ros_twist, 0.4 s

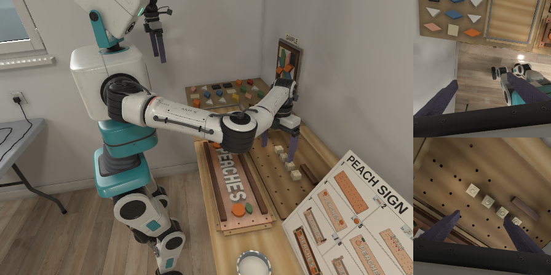R 532 -304 60, -1 0 -100, 21 -98 0, 114. L 289 341 321, 0 0 -100, 0 -100 0, 128. Base. Camera 30 -865 635, 30 77 -56, 91 -41 -8

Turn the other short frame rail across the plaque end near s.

right_twist: {linear: {x: 0.097, y: -0.198, z: 0.001}, angular: {x: 0.00, y: 0.00, z: -0.86}}
right_gripper: {position: 0.114}
left_twist: {linear: {x: 0.000, y: 0.000, z: 0.000}, angular: {x: 0.00, y: 0.00, z: 0.00}}
left_gripper: {position: 0.128}
cmd_vel: {linear: {x: 0.000, y: 0.000}, angular: {z: 0.000}}
